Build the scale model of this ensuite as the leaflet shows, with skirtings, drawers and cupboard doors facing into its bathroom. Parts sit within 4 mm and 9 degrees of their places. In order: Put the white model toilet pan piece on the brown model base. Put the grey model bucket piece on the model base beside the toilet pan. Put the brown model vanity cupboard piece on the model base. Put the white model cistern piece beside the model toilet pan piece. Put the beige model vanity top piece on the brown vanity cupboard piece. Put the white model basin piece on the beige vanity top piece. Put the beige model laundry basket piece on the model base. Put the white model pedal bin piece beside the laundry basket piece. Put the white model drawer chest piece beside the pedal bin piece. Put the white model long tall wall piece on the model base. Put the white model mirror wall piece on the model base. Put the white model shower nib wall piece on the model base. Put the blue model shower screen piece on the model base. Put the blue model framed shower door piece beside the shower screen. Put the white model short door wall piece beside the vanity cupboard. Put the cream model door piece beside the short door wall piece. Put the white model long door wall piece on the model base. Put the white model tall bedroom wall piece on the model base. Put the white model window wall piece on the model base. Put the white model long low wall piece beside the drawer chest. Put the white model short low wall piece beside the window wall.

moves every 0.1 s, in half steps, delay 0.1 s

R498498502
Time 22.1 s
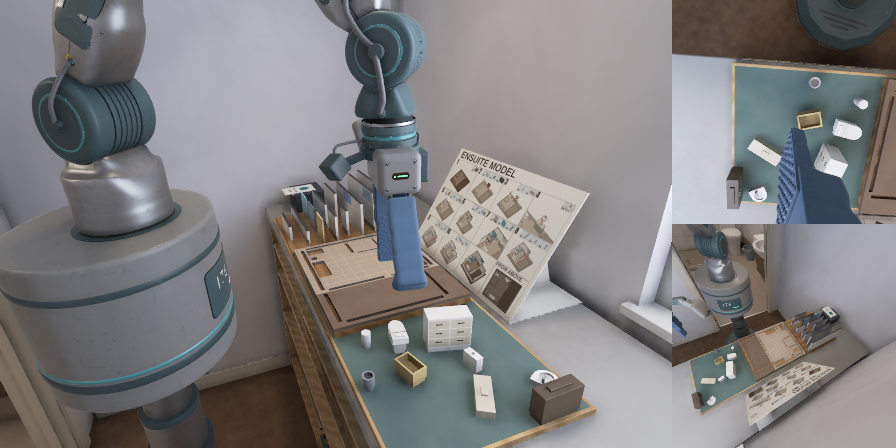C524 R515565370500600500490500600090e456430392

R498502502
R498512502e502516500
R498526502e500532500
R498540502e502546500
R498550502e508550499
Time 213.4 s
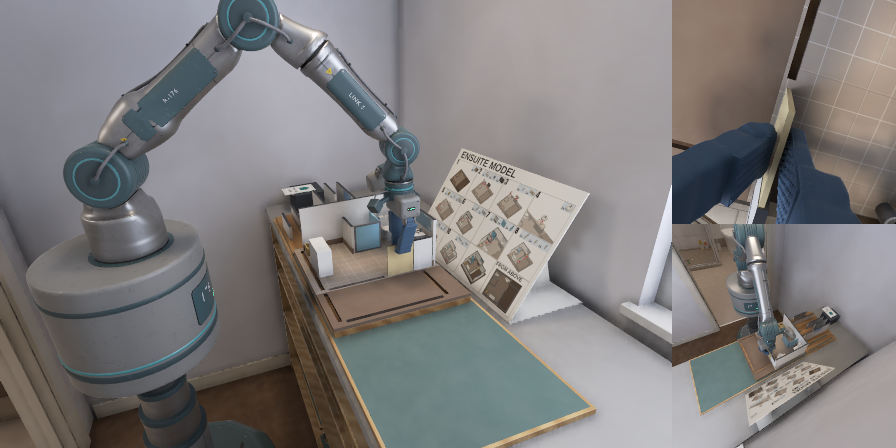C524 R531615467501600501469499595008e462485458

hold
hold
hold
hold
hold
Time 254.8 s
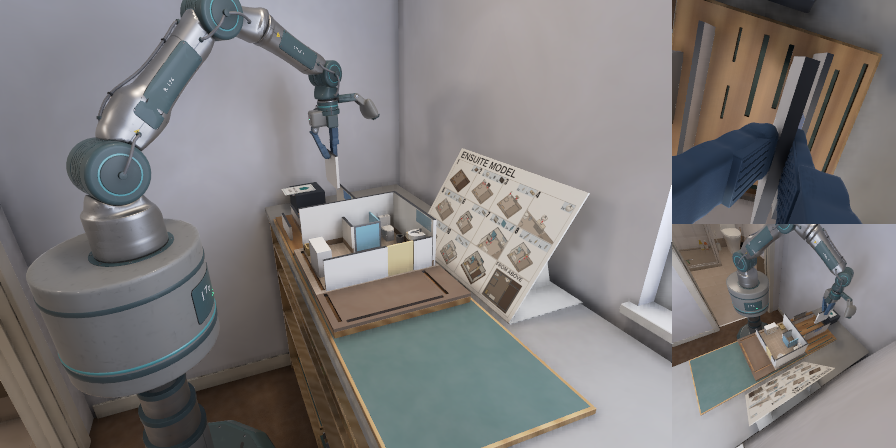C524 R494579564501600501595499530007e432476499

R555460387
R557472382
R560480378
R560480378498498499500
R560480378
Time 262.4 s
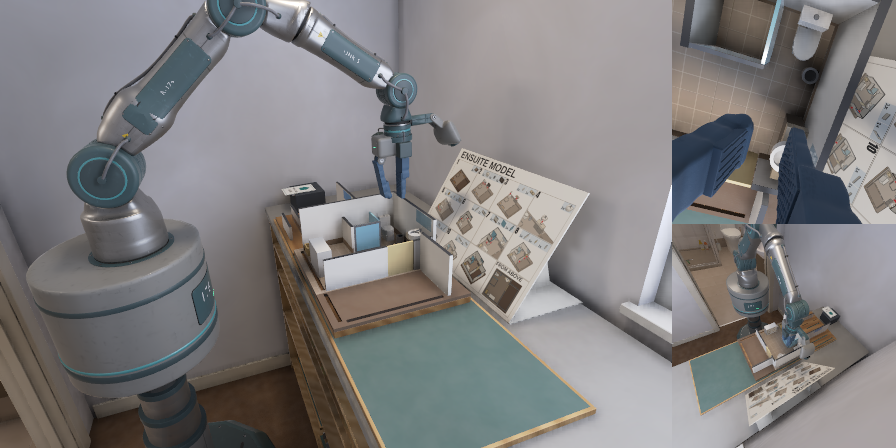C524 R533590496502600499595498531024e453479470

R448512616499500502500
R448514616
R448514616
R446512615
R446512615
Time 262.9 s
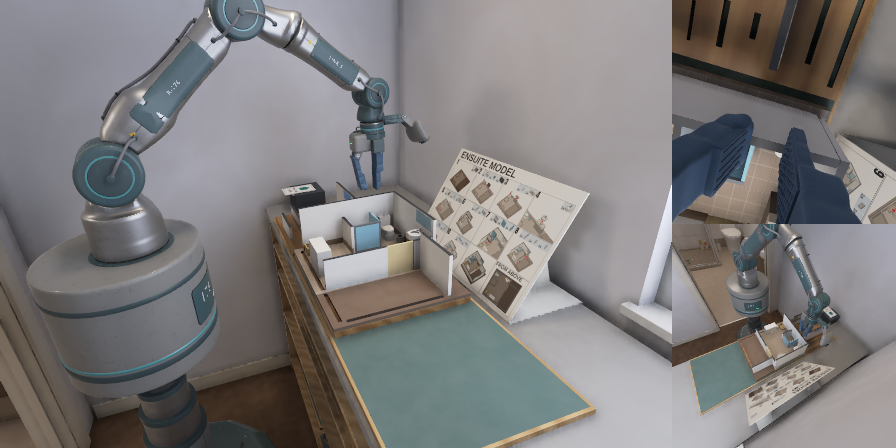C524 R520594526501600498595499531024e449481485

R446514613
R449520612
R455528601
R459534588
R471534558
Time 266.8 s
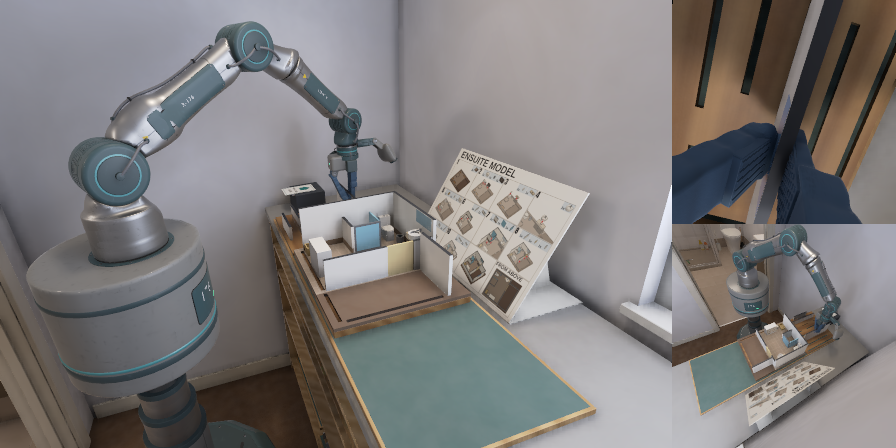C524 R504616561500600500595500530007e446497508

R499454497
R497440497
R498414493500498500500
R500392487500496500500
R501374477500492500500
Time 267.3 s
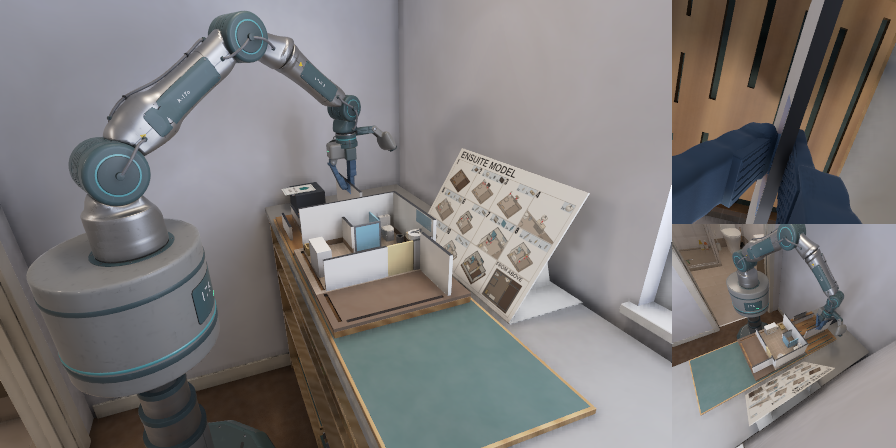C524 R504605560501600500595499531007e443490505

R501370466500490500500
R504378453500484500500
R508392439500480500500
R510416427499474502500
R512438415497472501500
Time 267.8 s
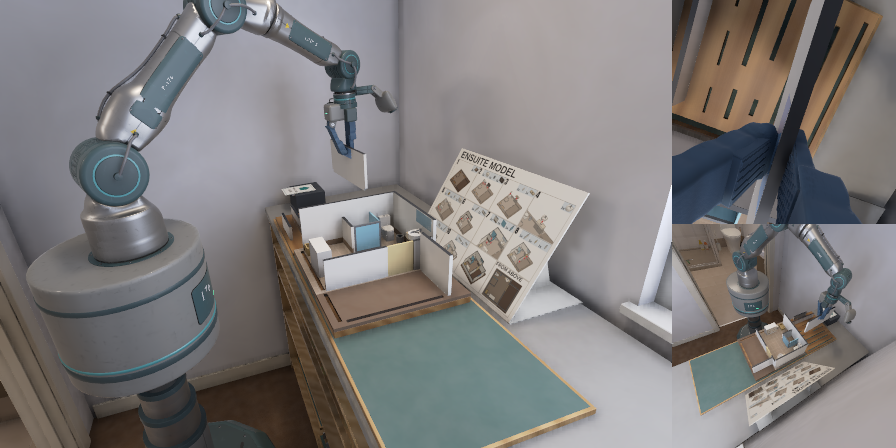C524 R505574551501600500591499541007e436475494

R513462396498466499500
R514474381500460500500
R516484369500456500500
R518488368500456500500
R517492368500456500500
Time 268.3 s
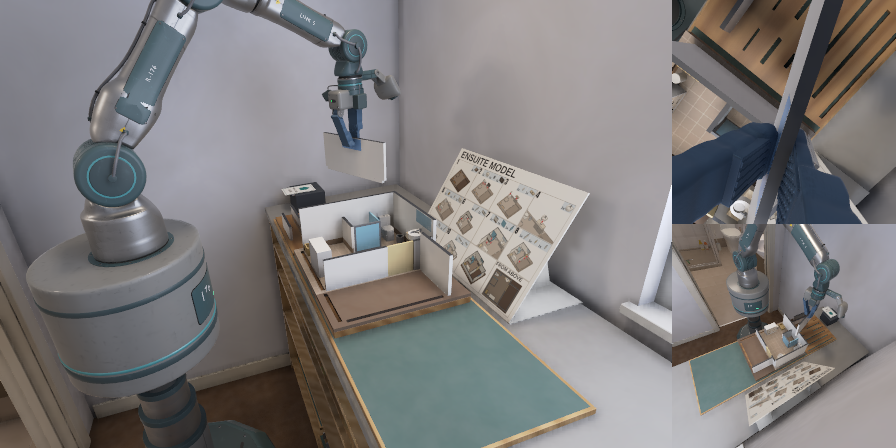C524 R509565524501600501573499568007e432465478

R516490366499454499500
R519490364497454500500
R519490364497454499500
R519492365498456501500
R518492366500456500500
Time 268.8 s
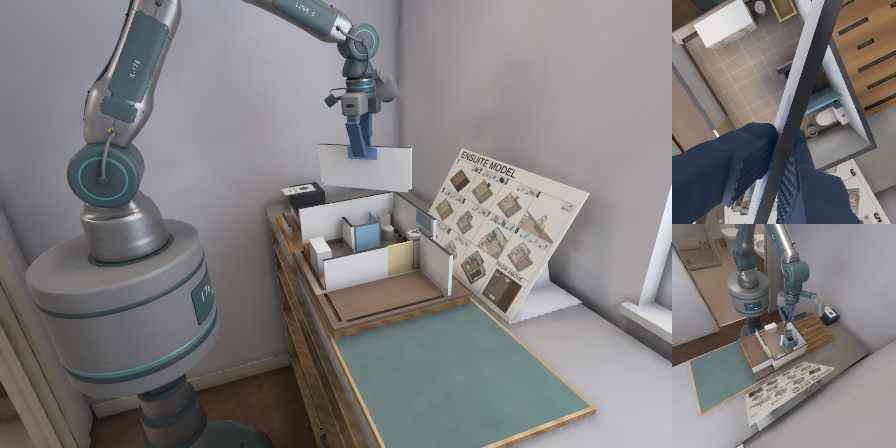C524 R514563491502600501540498592007e430460464

R518492367500454500500
R517492366498454500500
R518498367498456500500
R517506372498456498500
R515524386498460498500
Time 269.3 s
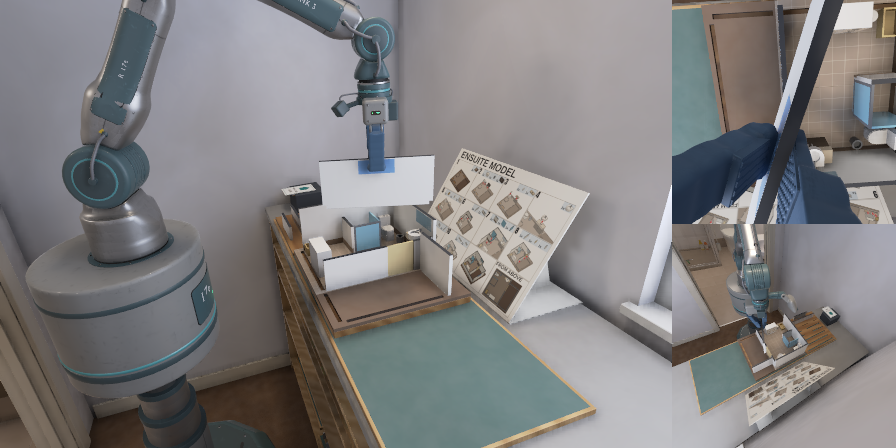C524 R519563457501600502500498600007e432460451

R513544403498466500500
R511570425498474500500
R510590443498480500500
R503608464498488500500
R502620480498494499500
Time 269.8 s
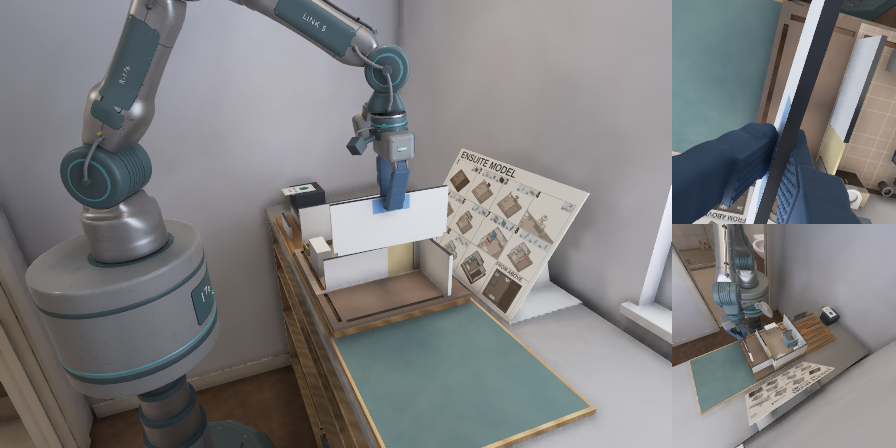C524 R522577433500600502472498596007e440465442

R500616494
R497600501
R497572503
R497548503
R499522502
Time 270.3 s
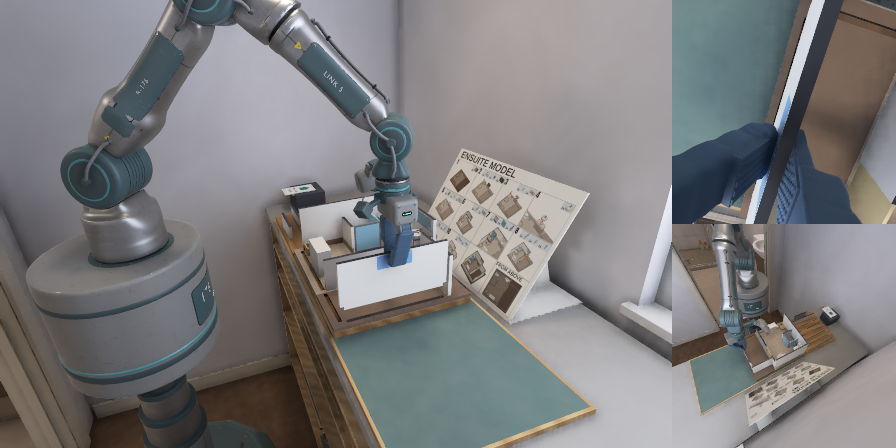C524 R523604430500600501469499595007e452475439

R497506503
hold
R497496501
hold
hold
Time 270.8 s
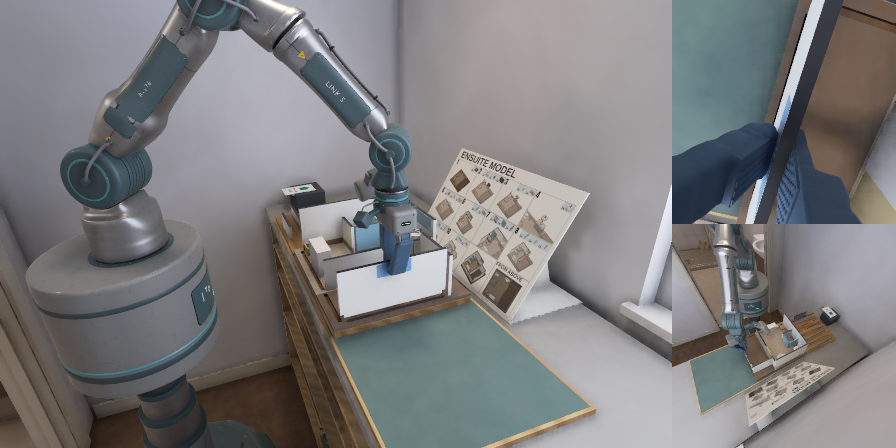C524 R523607430501600501469499595007e454477439

R499498504
hold
hold
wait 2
R499498502500498500500
R503502503
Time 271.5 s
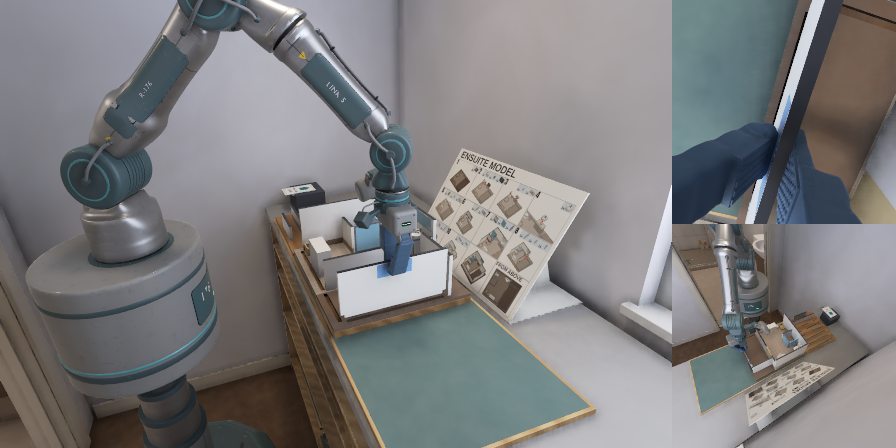C524 R523607431501600501469499595007e454477439

R505504504498498499500
R503504503
R501504503
R497506501
R497506501
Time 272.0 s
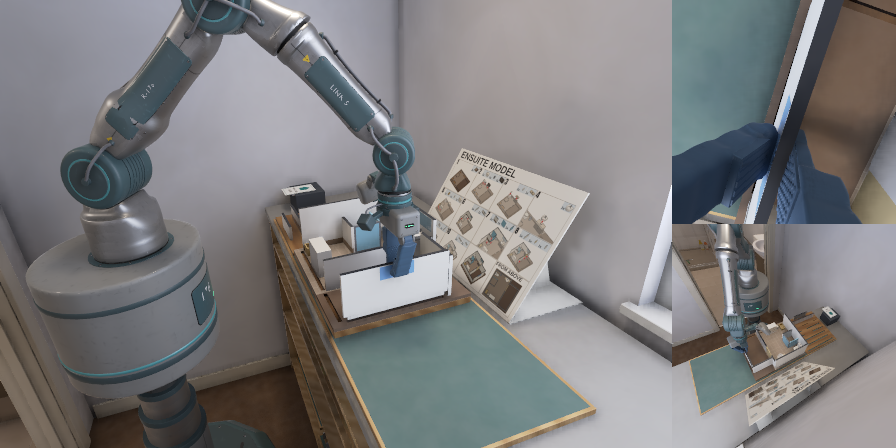C524 R524609431501600500468500595007e455478439

R497504501
R497504501
R497506501
R497508501
R499498502
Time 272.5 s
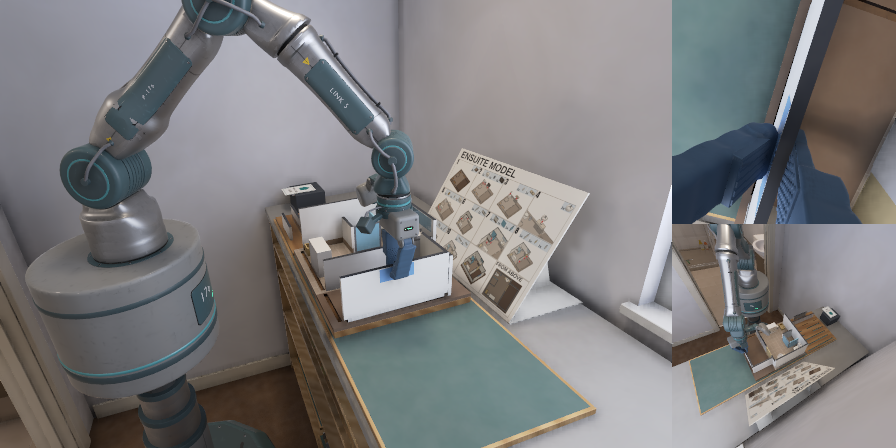C524 R524610431502600501468500595007e456479439

R497496501
hold
hold
hold
hold
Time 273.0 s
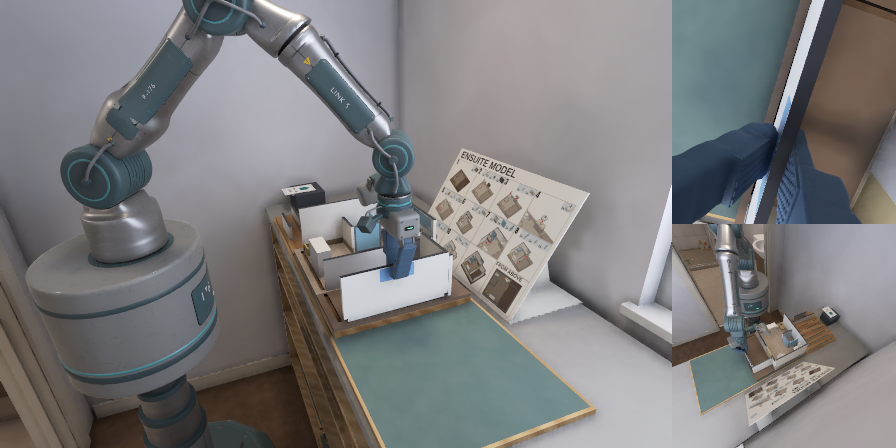C524 R524610431501600500468500595007e456479439

hold
R497494501
R498492499
R498492499498502499500
hold
R497496501
hold
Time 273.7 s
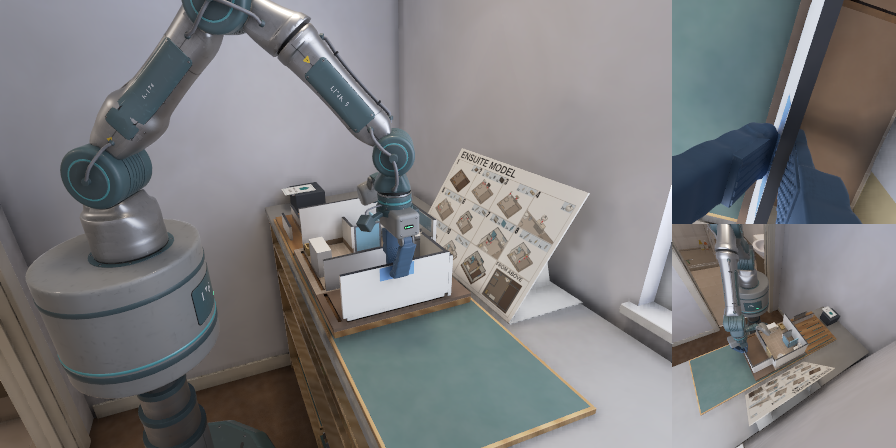C524 R524609431501600500469501595007e456479439

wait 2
R497496501502500501500
R497498501
R497500501
R497504501
R497504501
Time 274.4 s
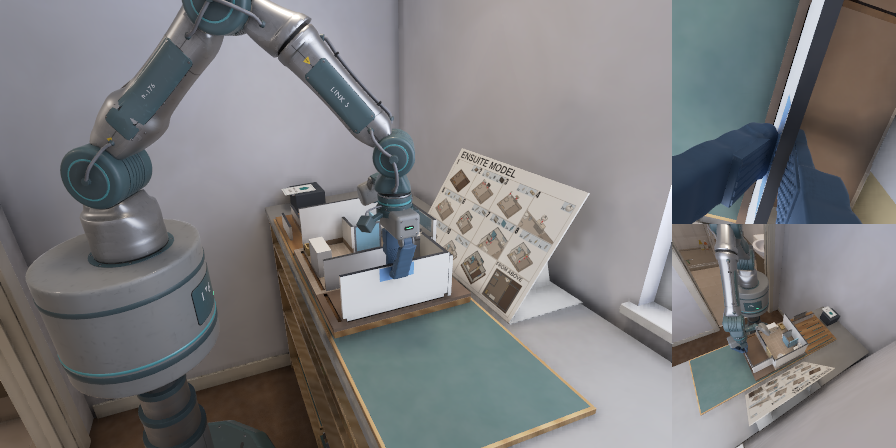C524 R524610431500600501469499595007e456479439

R497504501
R497502501
R497502501
R497504501
hold
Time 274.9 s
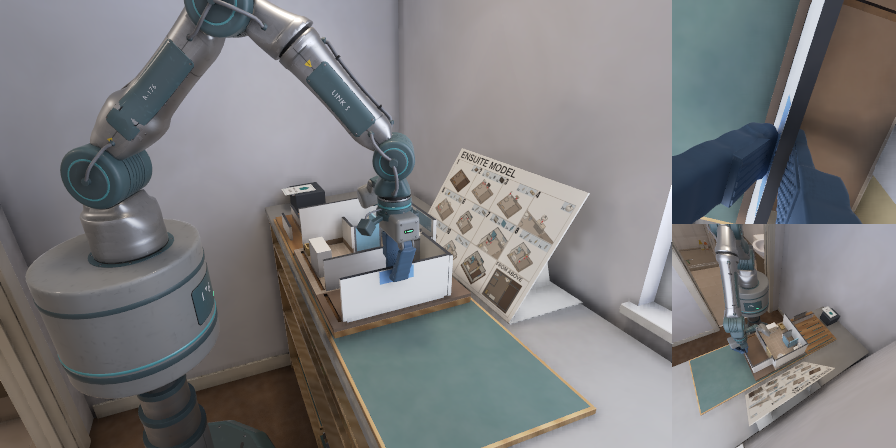C524 R524611431500600501469500595007e457480439

hold
hold
R497498501500500500510
R497498501500500500507
hold
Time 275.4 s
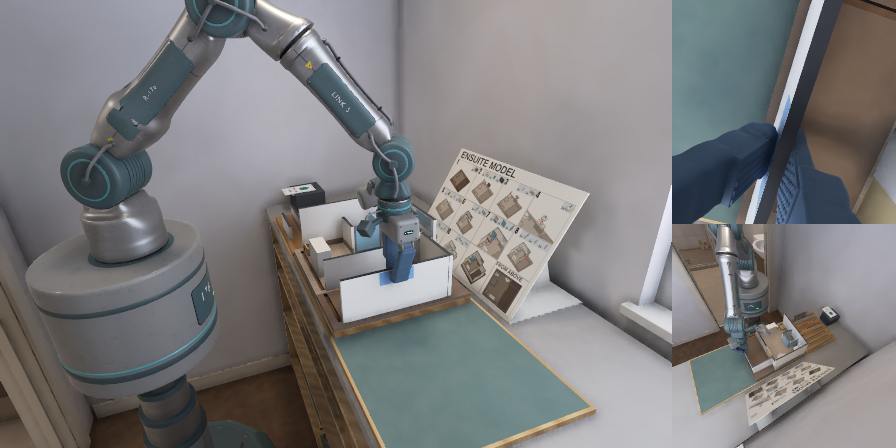C524 R524612431501600500469500595013e457480439

hold
hold
hold
R497498503
R496498505
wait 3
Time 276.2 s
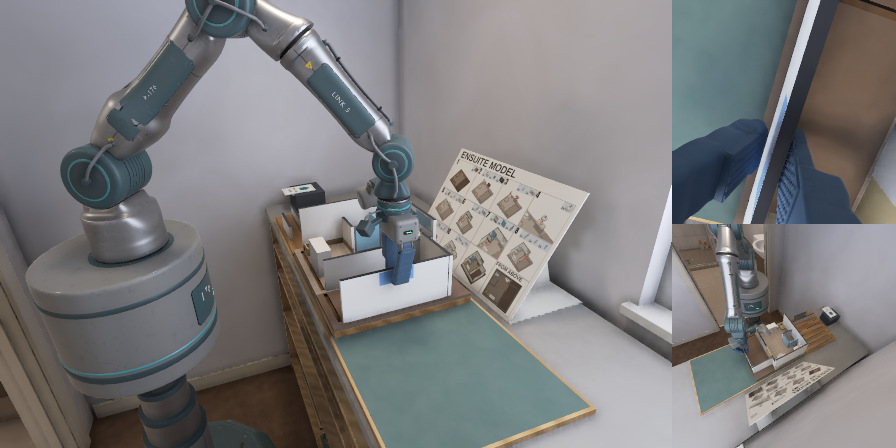C524 R524612432500600501469500595014e457480439

hold
hold
hold
R499484502
R499468502
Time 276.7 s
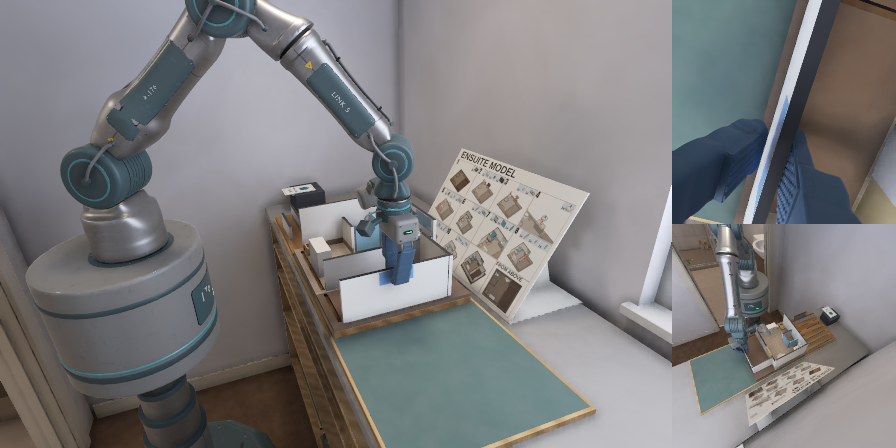C524 R524612432500600501469500595014e457480439

R497444501
R496426501500500500510
R494406506500498500500
R491396516499494502500
R482406536499488502500
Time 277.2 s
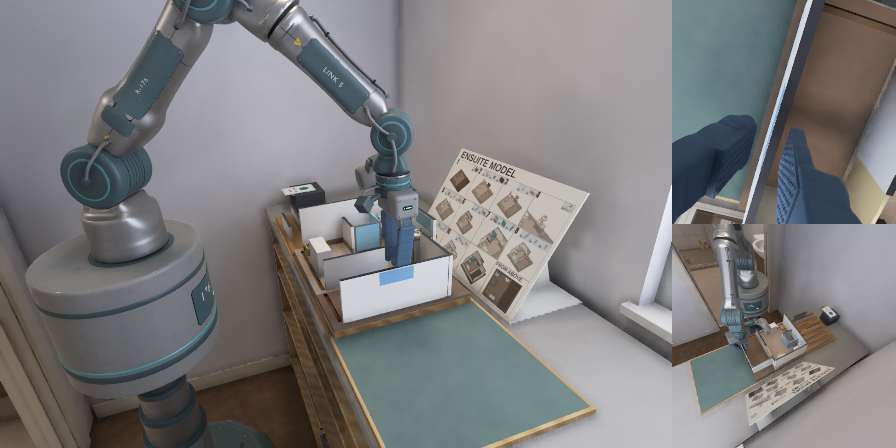C524 R524597432501600501469500595024e450473440

R470426555499482502500
R457454580500474500500
R449476598500468500500
R441498611500464500500
R439512615500462500500
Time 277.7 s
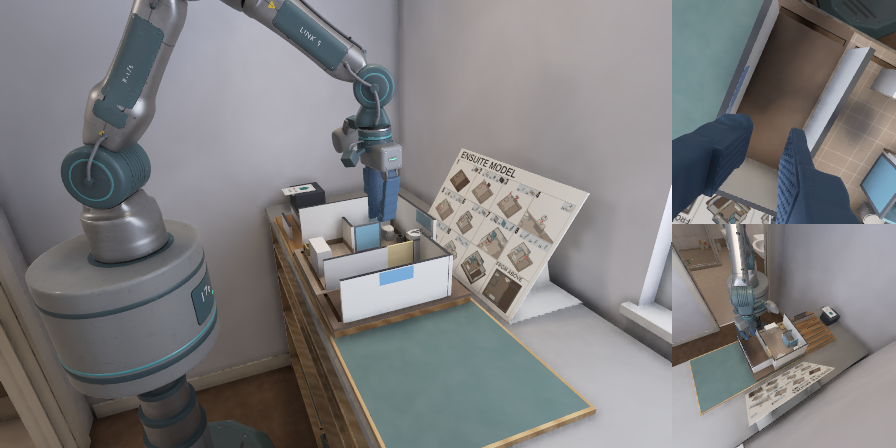C524 R516581448501600500452500588024e437463448

R436520618501460503500
R439522619502460501500
R438524618502460501500
R437522617501460501500
R437522619501460502500
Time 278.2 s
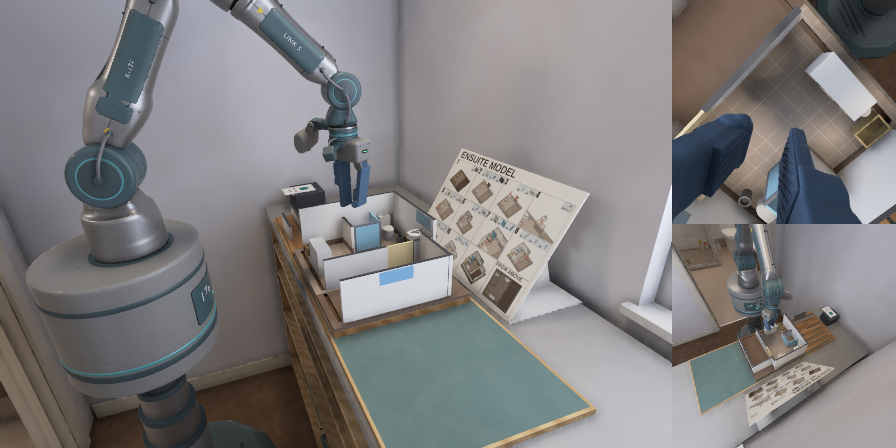C524 R501586477501600499425501566024e430460460

R439522619503460500500
R439524618503460501500
R437524617503460501500
R437524617503460501500
R438524618503460501500
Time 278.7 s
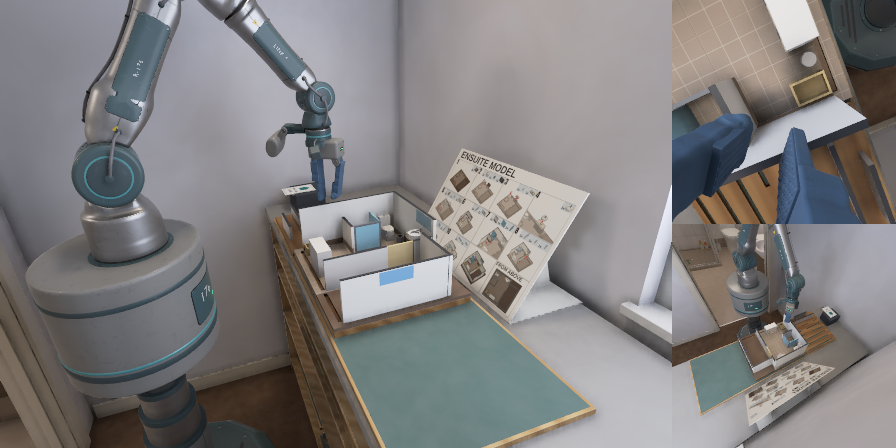C524 R485592508501600499407501536024e427461474

R439522618502460499500
R438524618502460500500
R438524616502460502500
R438528615502460502500
R441536614502460502500
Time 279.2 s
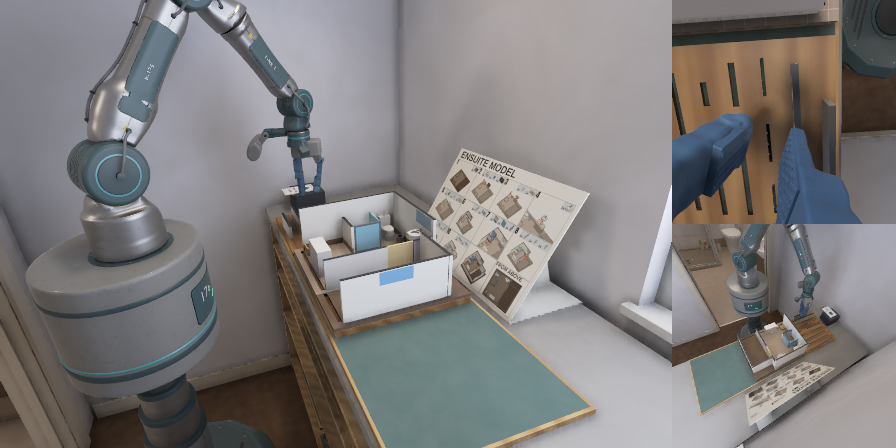C524 R469599538501600499400501501024e423466491

R443546609502462500500
R453562591502470500500
R464570568502478500500
R480566538504486501500
R491550518
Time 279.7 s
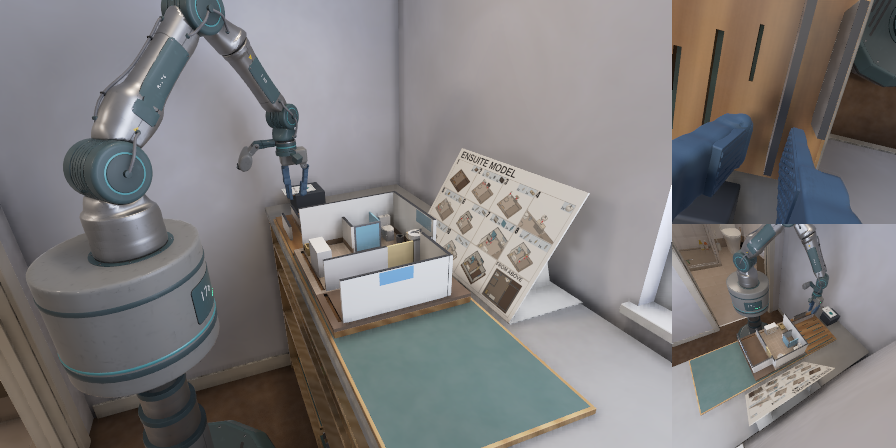C524 R457612563501600498404500472024e421478510

R497526503502498501500
R498508499
hold
hold
hold
hold
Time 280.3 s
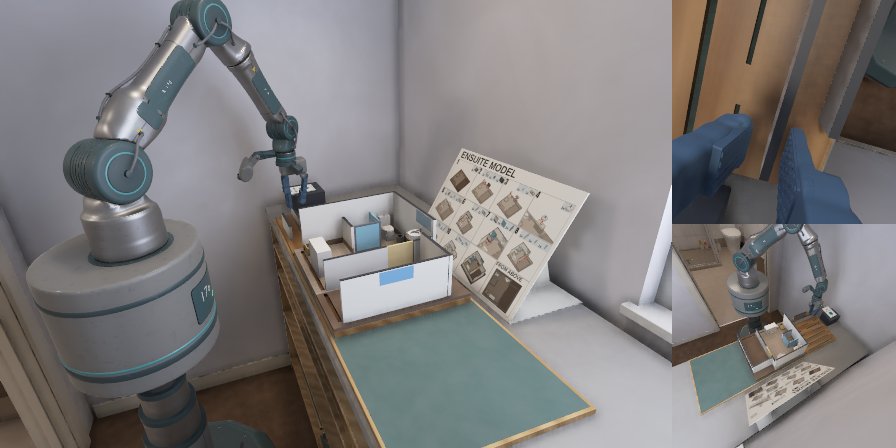C524 R456619565500600499405500469024e423482514

R499498496
hold
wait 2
R498510499502500501500
R496522501
R498534499502500501500
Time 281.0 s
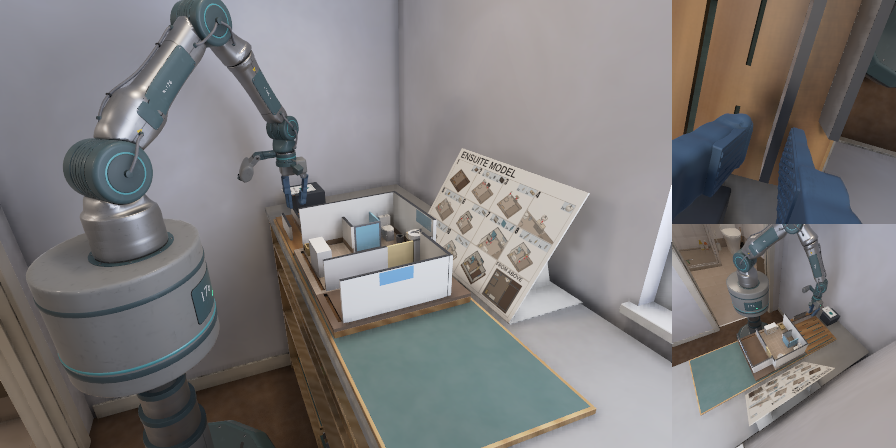C524 R456620565500600500405500469024e423482514

R500534500
R501528498
R500520500
R500508500
R499502497
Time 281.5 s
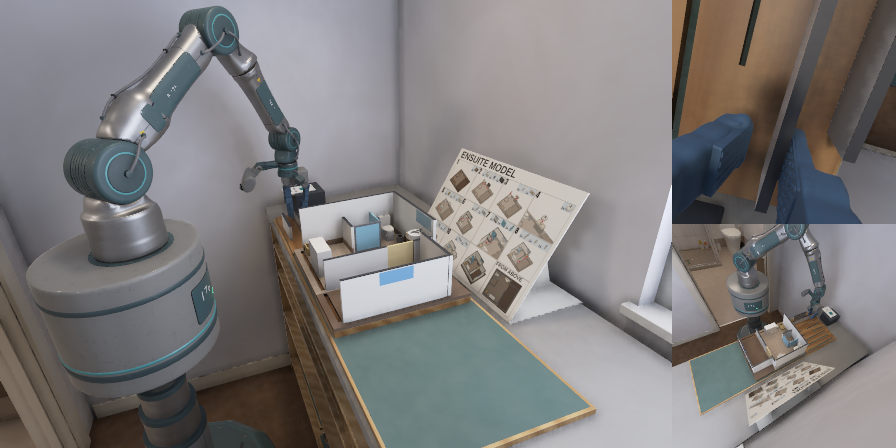C524 R456628566500600500405500469024e426487517

hold
R499498497501500498476
hold
hold
hold
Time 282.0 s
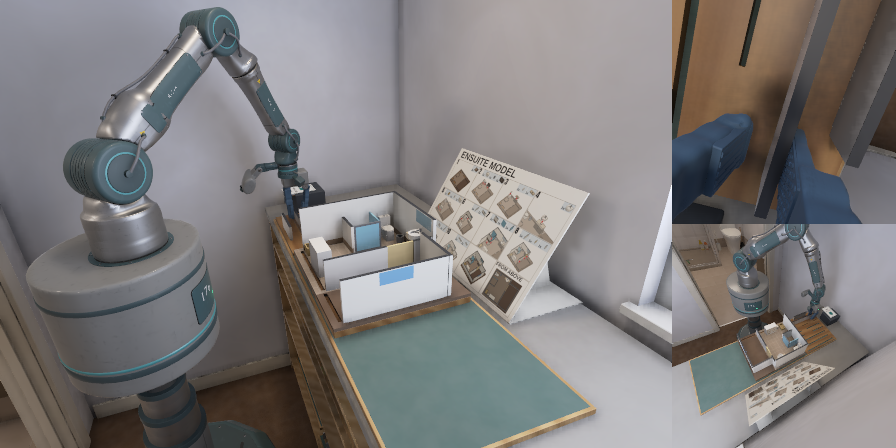C524 R456629565501600501405501469024e426488517

hold
hold
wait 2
R498486499
R498474499
R497456497500502500500
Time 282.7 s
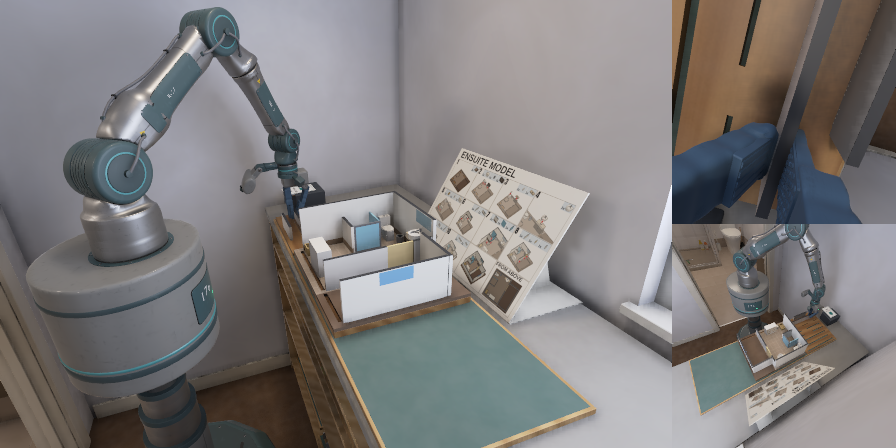C524 R456628566501600501405501469007e425487517

R497442495
R502418488500508500500
R504400480499514502500
R506390466500528500500
R509394453500540500500
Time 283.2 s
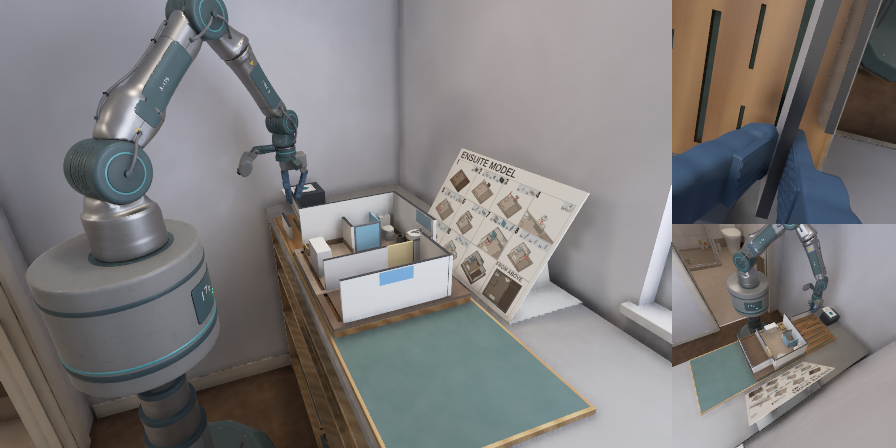C524 R457612564500600501403501474007e421477509

R514408435500554500500
R518424422498564502500
R520442412498572502500
R521456407498576500500
R520468405500578500500
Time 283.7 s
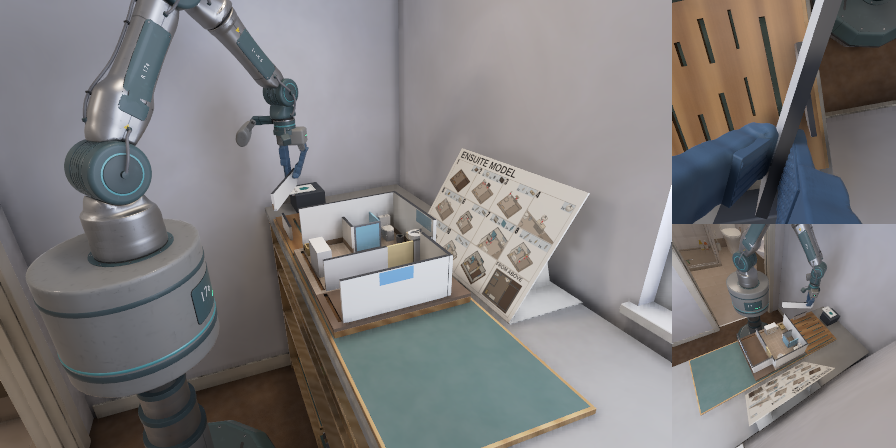C524 R460590547500600501403500523007e416463491

R520476404500578500500
R522478405498578501500
R521480406497580500500
R520478405497580500500
R520478404498578499500
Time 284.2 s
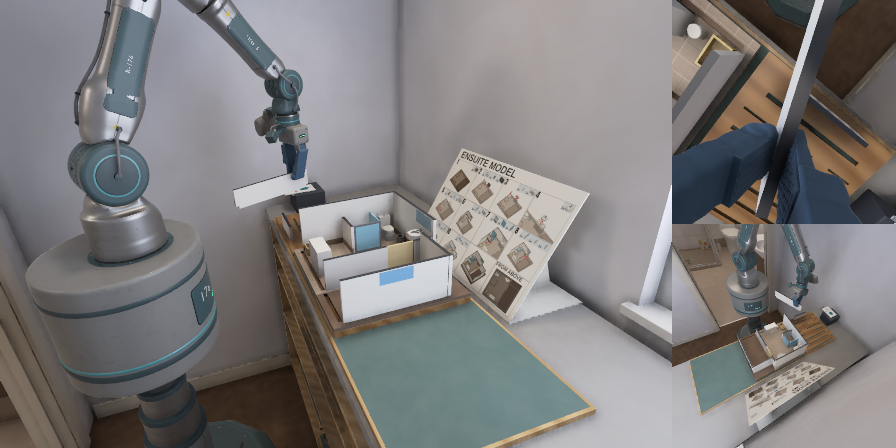C524 R466584523500600502441499581007e413456476

R523478404500578500500
R522480404500578500500
R521480404498580500500
R522478405498580500500
R522478406498578500500
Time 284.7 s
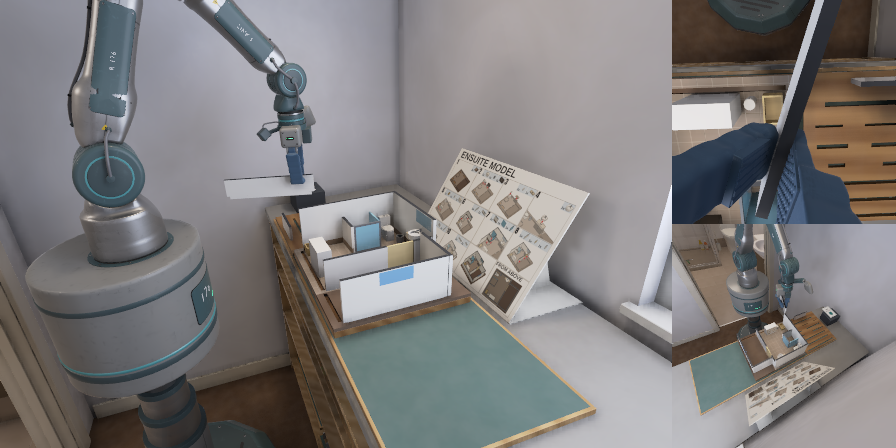C524 R472580499501600502508498600007e410452463

R521482405498578500500
R521492406497578499500
R523504409497576499500
R521524416497570500500
R518544425499562499500
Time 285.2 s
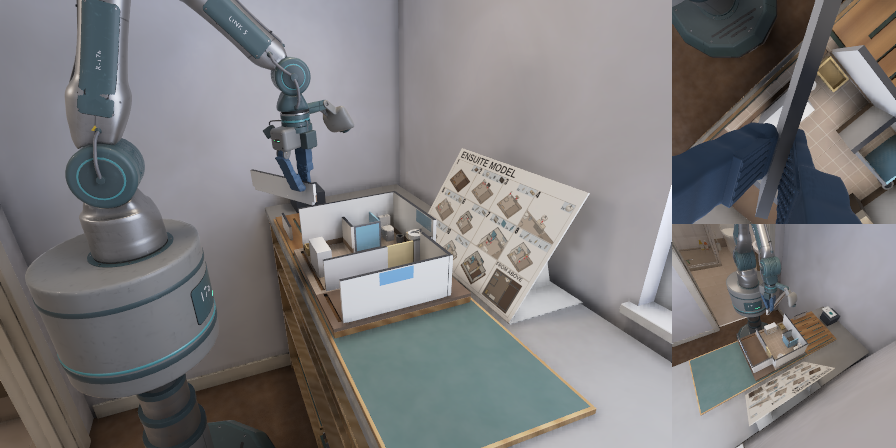C524 R478577476502600502571498571007e408450455

R515568438498552499500
R511586451498540499500
R508606466498528499500
R505618478498518499500
R502614490
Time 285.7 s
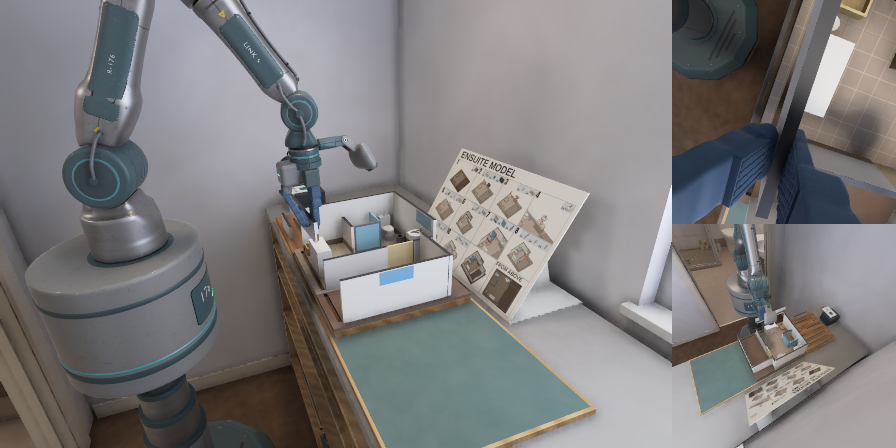C524 R482596461502600501594498534007e423456453

R499598497
R498572499501500498500
R497548501
R498522499
hold
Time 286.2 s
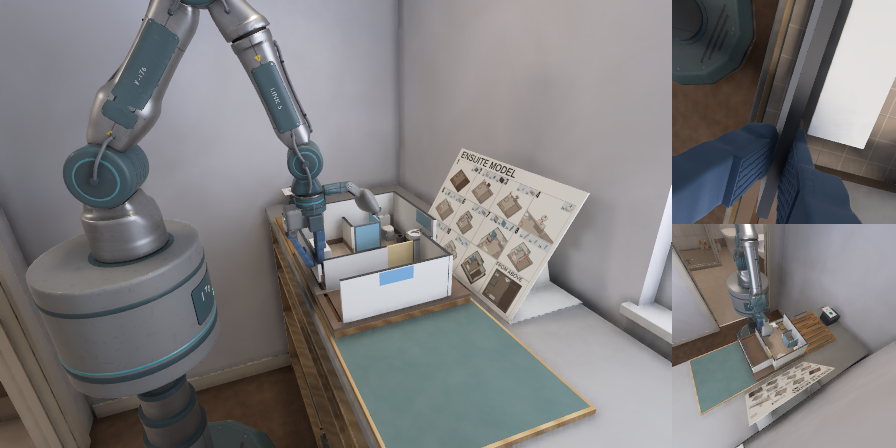C524 R482618459502600500595498530007e443467455

hold
R497498501
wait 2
R497498501
hold
R497498501
hold
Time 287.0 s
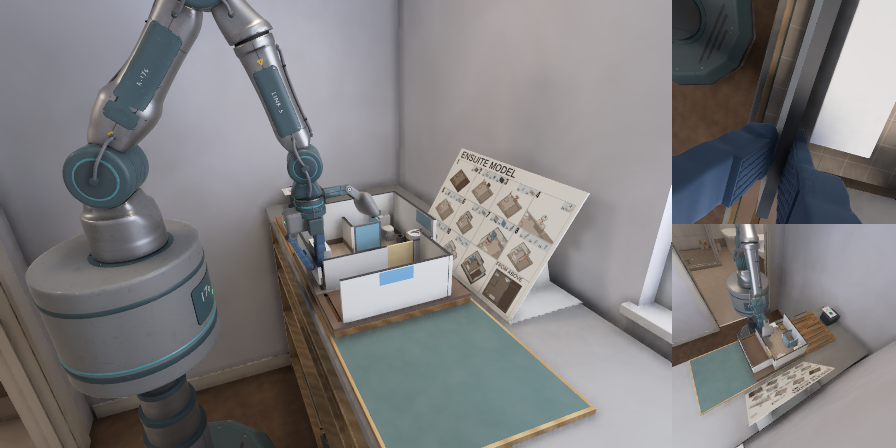C524 R482619460502600500595498530007e443468455

hold
R500500500
R500502500
R502504501
R503504499499498502500
R503504499
R503504499
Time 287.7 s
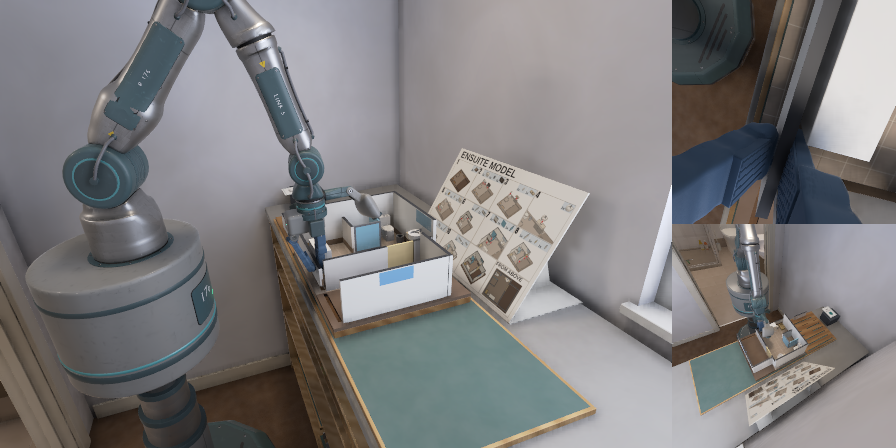C524 R483621460502600500595498531007e445469456

R500502500502500501500
R500500500
hold
hold
hold
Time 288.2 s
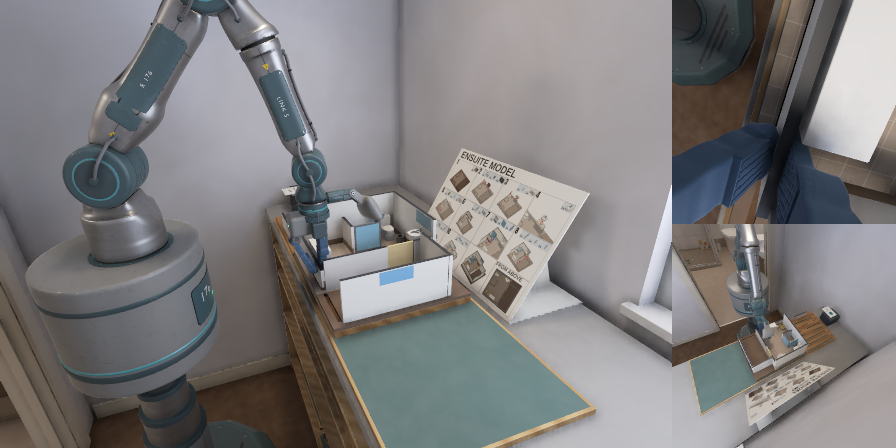C524 R483622460501600500595499531007e446470455

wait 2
R496496499
hold
R496500499499500497500
R498504499
R498504499
R500504500
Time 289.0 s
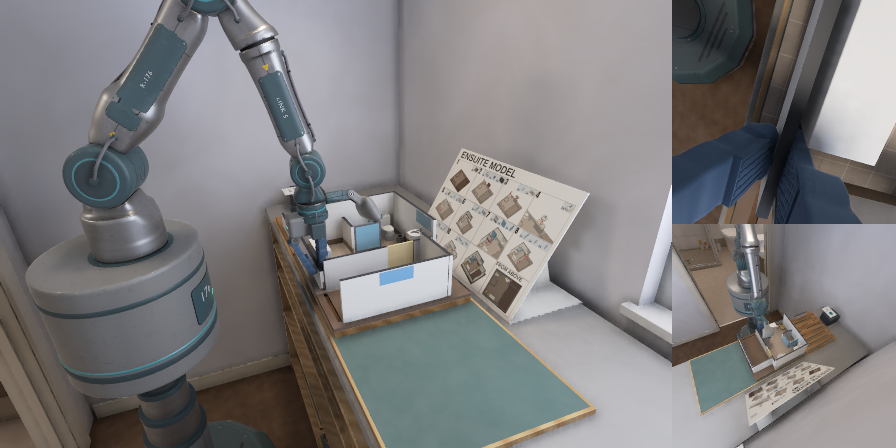C524 R483622460502600500595498531007e446470456

R500504500
R500506500
R498508499498502499500
R498510499
hold
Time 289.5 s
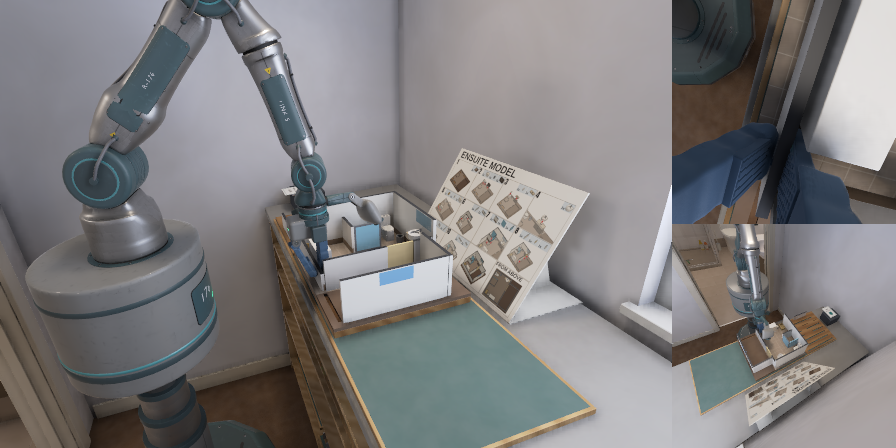C524 R483624460501600500595499531007e448471456

hold
hold
R498498499
R498498499500500500510
R498498499500500500507
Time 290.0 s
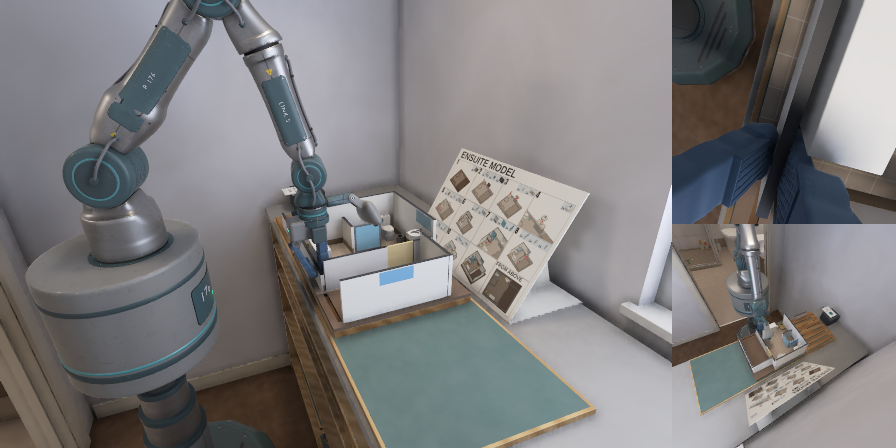C524 R483625460502600500595499531007e448471456

hold
hold
hold
R500498500
hold
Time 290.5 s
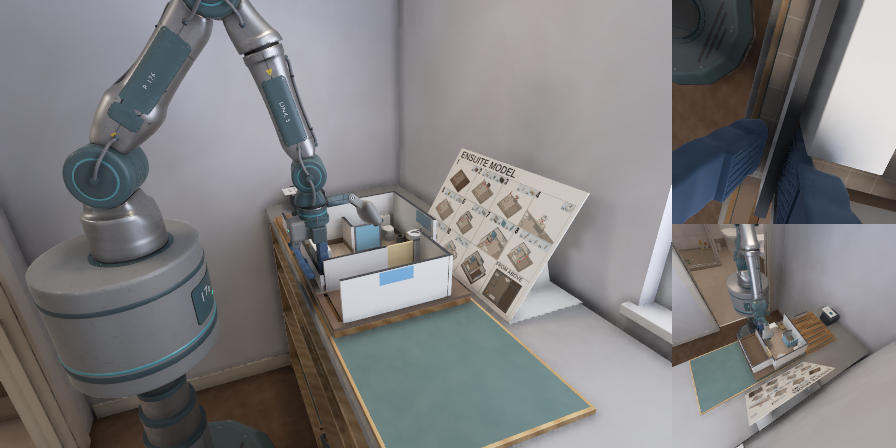C524 R483625459501600500595499531014e448471456

R502498501
hold
hold
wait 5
R498484499
R498466499
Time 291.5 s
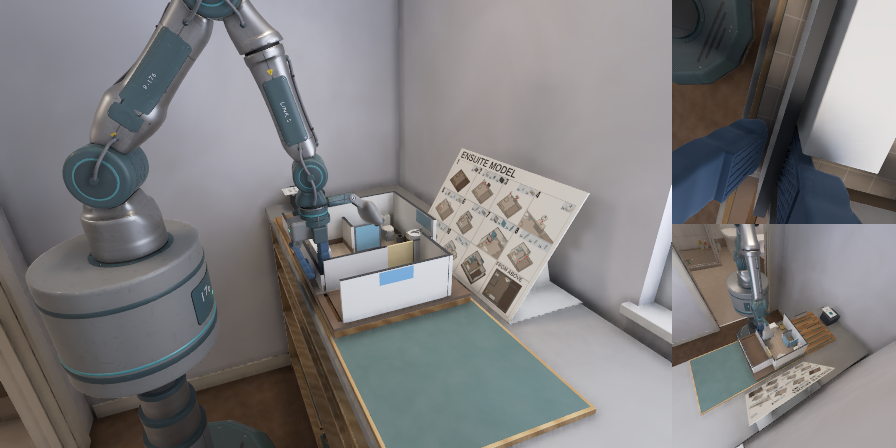C524 R484625460501600500595499531014e448472456

R498444499
R497428501500500500510
R496406505
R493392515
R488394532
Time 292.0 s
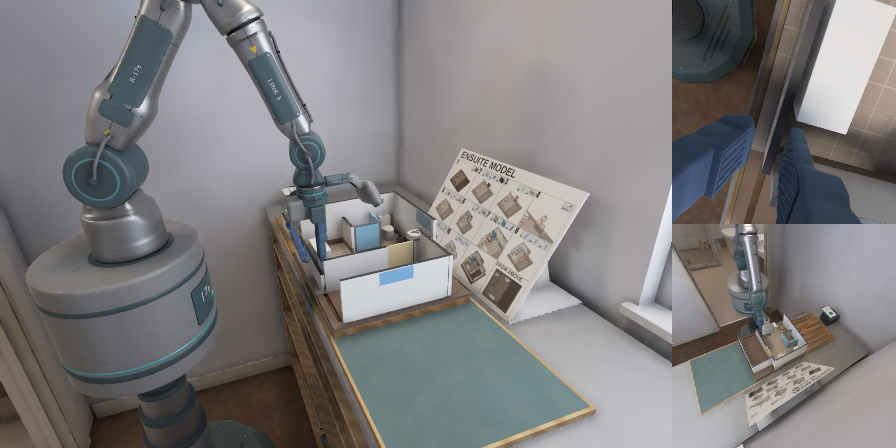C524 R483610460502600500595499531024e436462455

R481410553
R473436578
R467460597
R461486611
R457504623
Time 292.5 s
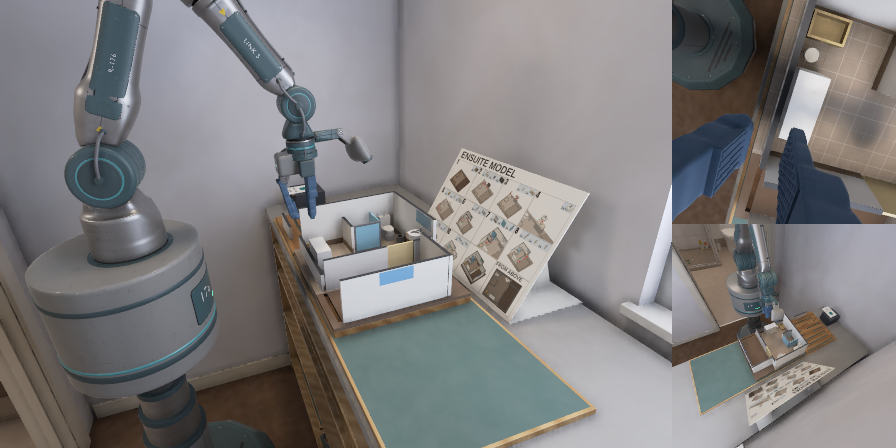C524 R478590475502600499595498531024e418454458

R453516628
R455518628
R455518626
R455520626
R454524626504498501500
